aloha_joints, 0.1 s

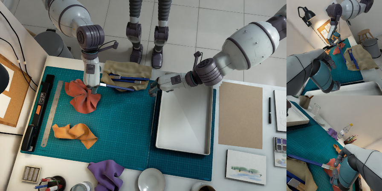R joints 36 38 -39 118 13 -84 40, 617 -184 103, 0 -15 -99, 100 5 -1, 1, tips 23 43 133, 27 72 135, 9 56 78. L joints 78 57 -91 105 104 -27 -46, 607 125 110, 8 -22 -97, -30 93 -23, 49, tips 21 -23 153, 30 -93 155, 6 -93 154. Torso joints 529. Base. Camera 924 78 1038, -29 -3 -96, -14 99 1
[1.359, 0.990, -1.589, 1.830, 1.812, -0.466, -0.803, 0.42, 0.021, -0.023, 0.153, 0.030, -0.093, 0.155, 0.006, -0.093, 0.154, 0.632, 0.661, -0.683, 2.055, 0.225, -1.466, 0.706, 0.01, 0.023, 0.043, 0.133, 0.027, 0.072, 0.135, 0.009, 0.056, 0.078, 0.529, 0.000, 0.000, 0.000]

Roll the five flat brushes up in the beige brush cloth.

[1.341, 0.997, -1.562, 1.815, 1.861, -0.487, -0.867, 0.42, 0.021, -0.024, 0.153, 0.030, -0.092, 0.155, 0.006, -0.093, 0.154, 0.628, 0.635, -0.691, 2.047, 0.206, -1.459, 0.717, 0.00, 0.024, 0.049, 0.130, 0.028, 0.067, 0.132, 0.009, 0.056, 0.078, 0.529, 0.000, 0.000, 0.000]
